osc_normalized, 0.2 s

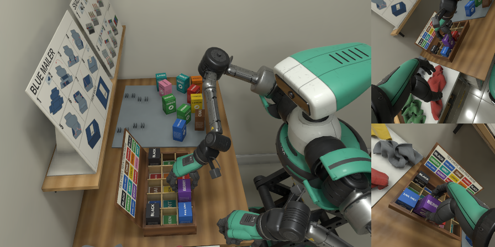R 490 39 139, 1 1 -100, 100 -9 1, 39, tips 15 20 124, 24 74 125, 6 74 125, -10 42 56, -22 42 51. L 376 297 243, 0 0 -100, -77 64 0, 60, tips 15 -9 125, 24 -84 126, 6 -84 125, -10 -40 66, -21 -39 59. Base. Camera 571 683 1026, -10 -73 -68, -99 14 -1

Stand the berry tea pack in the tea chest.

[-0.005, 0.001, -0.085, 0.000, 0.000, 0.000, 0.49, 0.000, 0.000, 0.000, 0.000, 0.000, 0.000, 0.000, 0.000, 0.000, 0.000, 0.000, 0.000, 0.000, 0.000, 0.000, 0.000, 0.000, 0.000, 0.000, 0.000, 0.000, -0.25, 0.000, 0.000, 0.000, 0.000, 0.000, 0.000, 0.000, 0.000, 0.000, 0.000, 0.000, 0.000, 0.000, 0.000, 0.000, 0.000, 0.000, 0.000]
